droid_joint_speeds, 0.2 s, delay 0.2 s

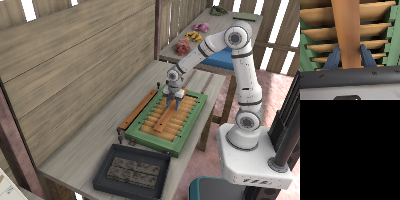R joints 23 15 125 0 40 86, 434 -163 888, 0 0 -100, -95 32 0, 43. Torso joints 426. Base. Camera 447 955 1733, 9 -81 -58, -99 -12 2

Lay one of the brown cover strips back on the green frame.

[0.05, -0.42, 0.61, 0.00, -0.19, -0.04, 0.74, 0.000, 0.000, 0.000, 0.00]
